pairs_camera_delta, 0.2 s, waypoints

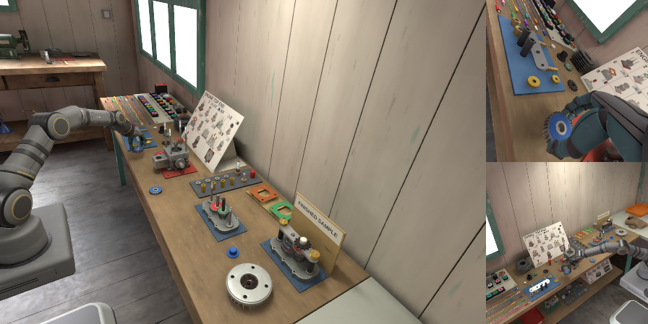R -508 -68 1350, -7 86 51, 50 -41 76, 42, tips 13 11 105, 20 66 106, 6 65 105. Base. Camera 726, 8 -86 -51

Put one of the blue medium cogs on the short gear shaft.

position x=+19 y=-26 z=-54 rotation rx=-0.2 ry=+2.6 rz=+2.1 grip=-15 thumb thumb_x=+0 thumb_y=+11 thumb_z=-1 index index_x=-1 index_y=-6 index_z=-1 middle middle_x=+0 middle_y=-6 middle_z=-1 | base forward=+0 left=+0 turn_left=+0.0
